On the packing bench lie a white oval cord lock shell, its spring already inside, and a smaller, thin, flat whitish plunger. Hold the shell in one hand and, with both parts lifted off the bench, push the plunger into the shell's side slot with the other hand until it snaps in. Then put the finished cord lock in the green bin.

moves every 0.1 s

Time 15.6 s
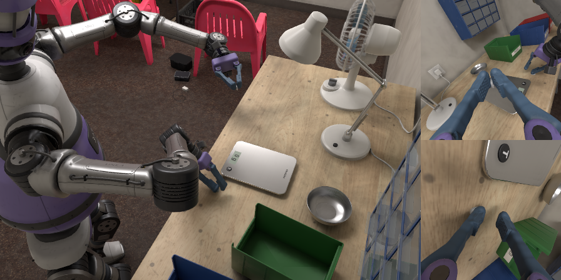C545 R504726420561574472567433469020e479647365 L520674482529512405405514473002e427647543

R481502508
R479502509e502501515
R477502510
R477502510
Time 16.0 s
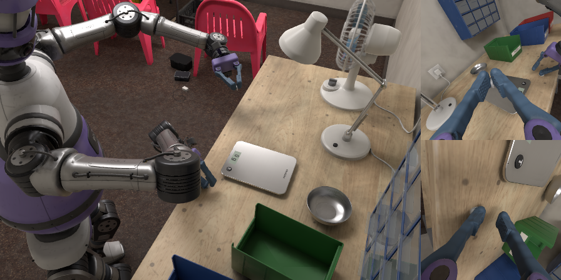C545 R496726424561574472567433469020e480648371 L520674482529512405405514473002e427647543

R478502509
R481502508
R484502507
R488502505
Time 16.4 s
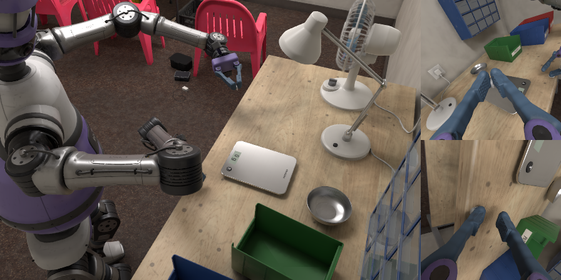C545 R488726428561574472567433469020e481649377 L520674482529512405405514473002e427647543

R493501503
R496498501
R497494500499500500500
R494492501498500495500
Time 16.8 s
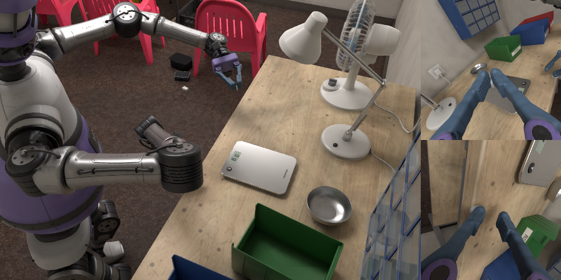C545 R486724429561574471567433469021e481649378 L520674482529512405405514473002e427647543

R489494501496500491500
R487500500494500488500e499500534
R489503499494500487500e496495542
R491503499495500489500e494494539
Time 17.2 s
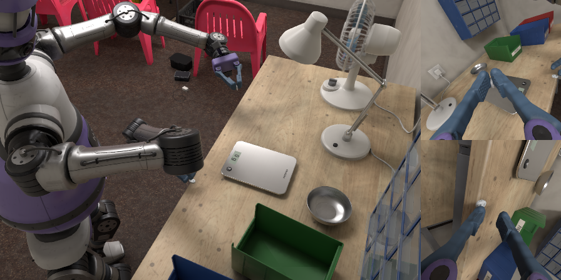C545 R481724429573560467555420475021e481648392 L520674482529512405405514473002e427647543

R493502499496500492500e494496530
R497501500498500495500e496499517
hold
hold
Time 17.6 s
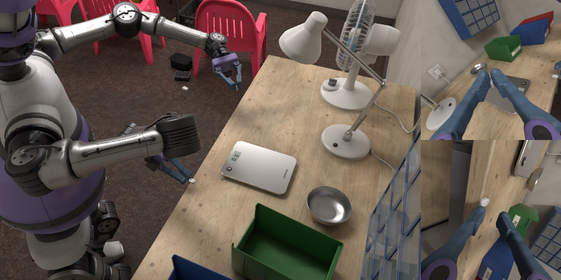C545 R479724429577552465548415478021e479647400 L520674482529512405405514473002e427647543

hold
R501509501
R502517501
R504516500
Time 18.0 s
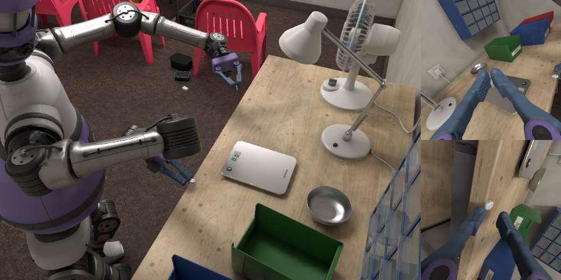C545 R479728429577553464548415478021e479650401 L520674482529512405405514473002e427647543

R505510500
R504507500
R502507500
R499505500
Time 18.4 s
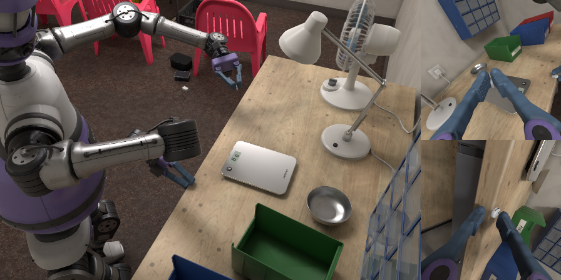C545 R481732429577553465548415478021e479652401 L520674482529512405405514473002e427647543

R498502500
R497502501
R497502501
hold
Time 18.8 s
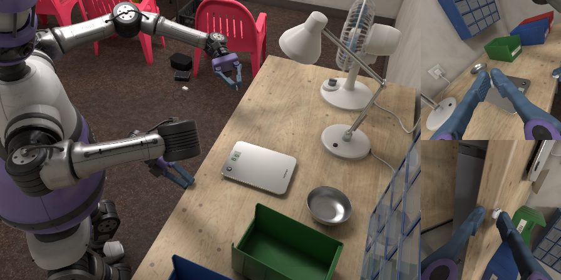C545 R480732429578552465547415478022e479653402 L520674482529512405405514473002e427647543

hold
R499501500500500501478
hold
hold
hold
